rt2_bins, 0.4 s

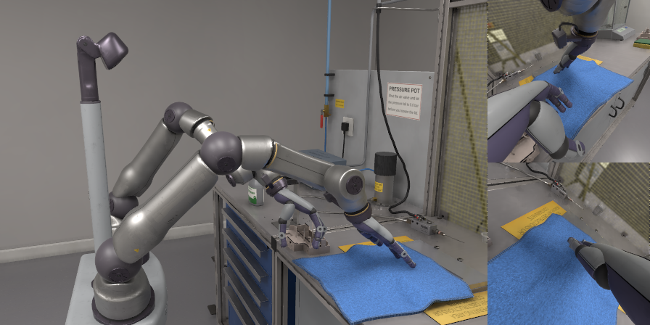R 619 -333 933, -17 -1 -99, 98 5 -17, 34, tips 61 114 82, 33 158 106, 5 172 109, -22 160 106. L 488 -217 967, -15 -35 -93, -96 28 5, 70, tips 16 -8 137, 26 -94 138, 6 -94 138, -16 -95 134. Camera 70 -1231 1443, 25 94 -23, 97 -25 -1

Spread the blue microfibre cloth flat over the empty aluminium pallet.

0 167 133 123 128 116 125 178 128 128 128 128 128 128 128 127 129 128 128 128 92 155 154 128 128 128 87 128 128 128 128 128 128 128 128 128 128 128 128
